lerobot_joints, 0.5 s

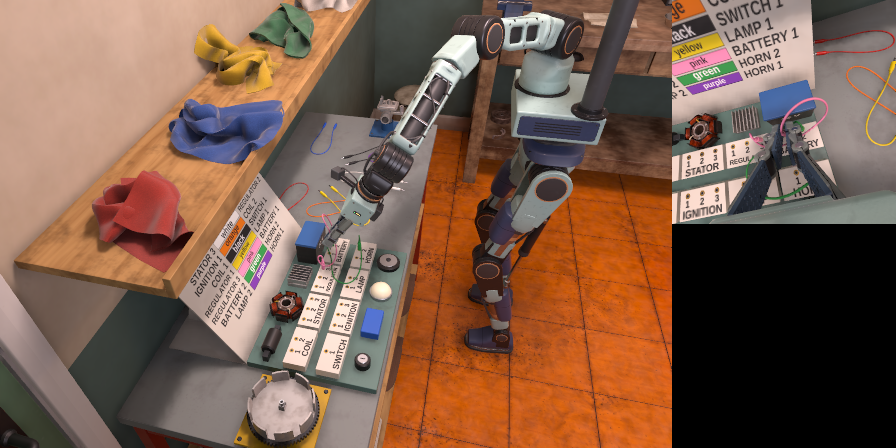R joints -54 71 12 54 -51 49 89, 508 569 892, 51 0 -86, 0 -100 0, 8. Torso joints 435. Base. Camera 243 1424 1721, 21 -72 -66, -97 -25 -3
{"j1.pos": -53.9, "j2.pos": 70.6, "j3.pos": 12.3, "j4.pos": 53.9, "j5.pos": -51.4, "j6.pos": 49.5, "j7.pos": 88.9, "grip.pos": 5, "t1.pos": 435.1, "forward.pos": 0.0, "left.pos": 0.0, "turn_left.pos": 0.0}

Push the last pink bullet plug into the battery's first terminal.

{"j1.pos": -54.6, "j2.pos": 71.5, "j3.pos": 12.1, "j4.pos": 53.1, "j5.pos": -51.3, "j6.pos": 50.2, "j7.pos": 89.0, "grip.pos": 0, "t1.pos": 435.0, "forward.pos": 0.0, "left.pos": 0.1, "turn_left.pos": 0.0}
